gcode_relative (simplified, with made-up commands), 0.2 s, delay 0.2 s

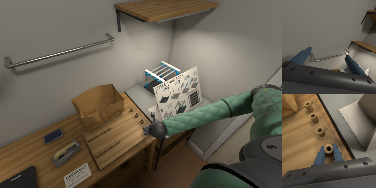R 544 -247 30, 59 0 -81, 1 -100 0, 25. L 620 333 679, 91 -40 -7, -39 -92 6, 110. Base. Head -22 45. Camera 134 -29 812, 66 -26 -71, -37 -93 0

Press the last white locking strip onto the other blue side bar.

T1 G91 G1 X0.0 Y0.0 Z0.0 A0.0 B0.0 C0.0 S46.4
